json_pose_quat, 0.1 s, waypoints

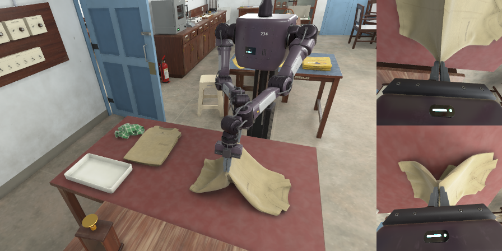R 498 67 212, 23 6 -97, -22 98 1, 4. L 715 114 214, 23 5 -97, -22 98 0, 3. Base. Camera 1380 423 932, -67 -50 -55, -56 82 -7
{"right": {"position": [0.498, 0.067, 0.212], "rotation": [0.119, -0.110, 0.987, 0.017], "gripper": 0.004}, "left": {"position": [0.715, 0.114, 0.214], "rotation": [0.120, -0.111, 0.987, 0.011], "gripper": 0.003}, "base": [0.000, 0.000, 0.000]}

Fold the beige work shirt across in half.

{"right": {"position": [0.497, 0.066, 0.213], "rotation": [0.122, -0.108, 0.987, 0.011], "gripper": 0.000}, "left": {"position": [0.716, 0.114, 0.214], "rotation": [0.122, -0.106, 0.987, 0.015], "gripper": 0.000}, "base": [0.001, 0.000, -0.001]}
